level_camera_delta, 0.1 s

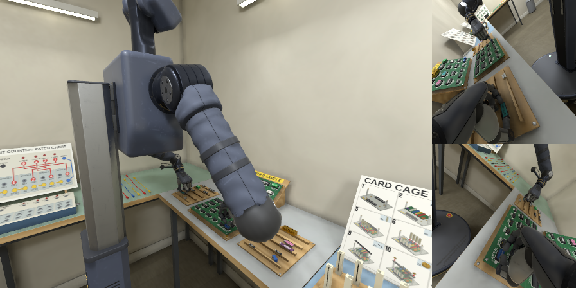R 47 477 736, 0 100 0, -64 0 77, 1, tips 18 35 105, 19 58 107, 6 43 71, -10 41 63, -21 40 57. L -201 507 1104, 0 100 0, -68 0 74, 20, tips 16 -21 107, 17 -69 108, 6 -43 74, -10 -40 66, -21 -39 59. Base. Camera 506, 0 18 98, 100 0 0

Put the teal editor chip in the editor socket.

R501500500500500500499t499500501i500497501m500501503r500500502l500500503 L500500500500500500497t500497499i500502498m500500497r500500498l500500498 B500500500
